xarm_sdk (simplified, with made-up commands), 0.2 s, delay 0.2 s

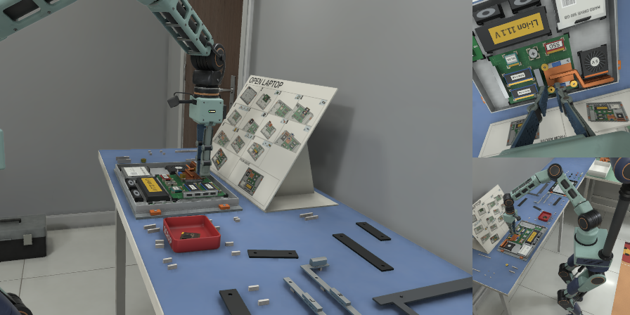R 553 -138 43, 0 0 -100, 31 95 0, 20. Base. Camera -89 -987 329, 65 73 -23, 76 -65 7
arm.set_servo_cartesian([553.2, -137.6, 43.5, 180.0, 0.2, 161.8])
arm.set_gripper_position(122)
base.move(0.0, 0.0, 0.0)

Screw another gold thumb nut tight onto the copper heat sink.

arm.set_servo_cartesian([553.1, -137.8, 43.3, 180.0, 0.2, 162.0])
arm.set_gripper_position(0)
base.move(-0.1, -0.1, 0.0)
